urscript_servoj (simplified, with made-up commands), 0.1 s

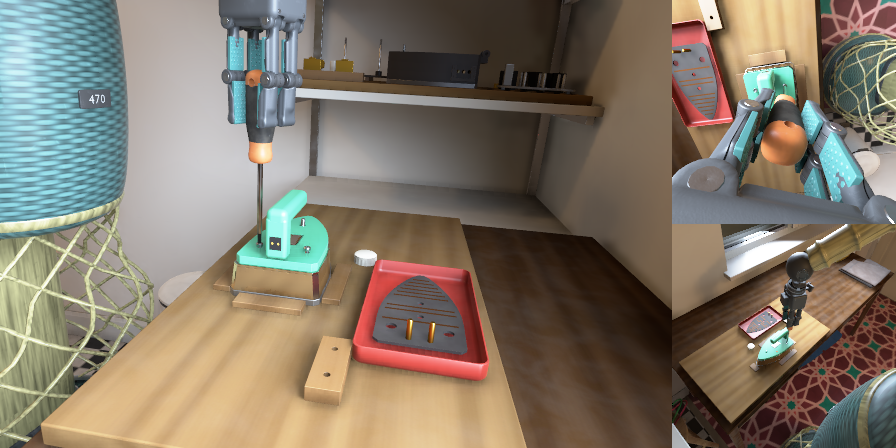R joints 151 28 36 128 -49 -54 166, 547 -112 236, 0 1 -100, -96 27 1, 31. Torso joints 547. Camera 798 -593 280, -29 90 -31, 94 32 5
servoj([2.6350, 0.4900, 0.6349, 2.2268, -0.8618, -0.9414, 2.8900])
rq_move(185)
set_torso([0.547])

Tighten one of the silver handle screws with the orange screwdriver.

servoj([2.6330, 0.4951, 0.6445, 2.2265, -0.8696, -0.9550, 2.8990])
rq_move(207)
